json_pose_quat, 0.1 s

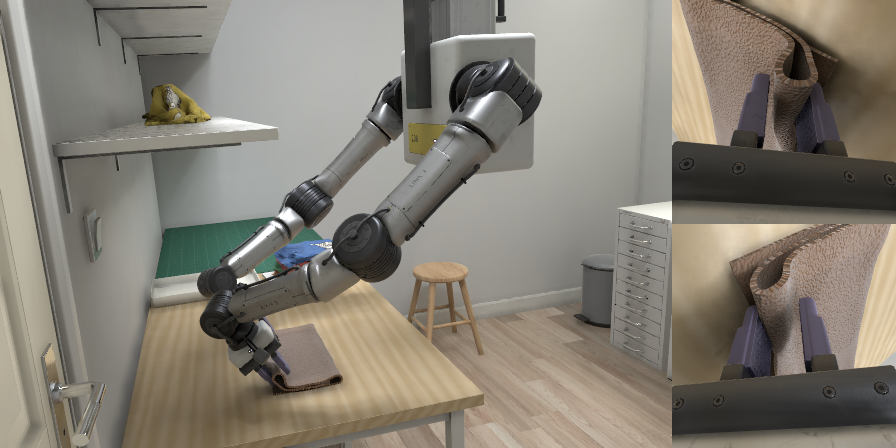R 480 -121 34, -56 1 -83, -83 1 56, 26. L 481 94 35, -56 0 -83, 83 -1 -56, 26. Base. Camera 608 1152 576, -24 -95 -22, -96 26 -6
{"right": {"position": [0.480, -0.121, 0.034], "rotation": [0.206, 0.673, -0.679, -0.209], "gripper": 0.026}, "left": {"position": [0.481, 0.094, 0.035], "rotation": [0.208, -0.681, -0.671, 0.208], "gripper": 0.026}, "base": [0.000, 0.000, 0.000]}

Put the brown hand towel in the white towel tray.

{"right": {"position": [0.483, -0.120, 0.035], "rotation": [0.188, 0.678, -0.684, -0.191], "gripper": 0.029}, "left": {"position": [0.483, 0.094, 0.036], "rotation": [0.190, -0.686, -0.677, 0.188], "gripper": 0.030}}
